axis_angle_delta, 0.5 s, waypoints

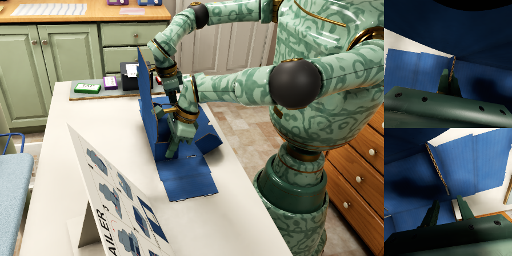R 488 -111 57, -20 0 -98, -1 -100 0, 42. L 546 108 33, 31 0 -95, 1 -100 0, 2. Base. Camera 692 794 606, -24 -79 -57, -97 25 6

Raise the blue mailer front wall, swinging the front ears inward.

right position: -0.3 -0.2 4.5; rotation: 0.04 -0.33 0.94 14.1; gripper: 7.0
left position: -0.2 -0.1 -0.6; rotation: -0.01 0.96 -0.28 1.3; gripper: 0.0
base: 0.0 0.0 0.0
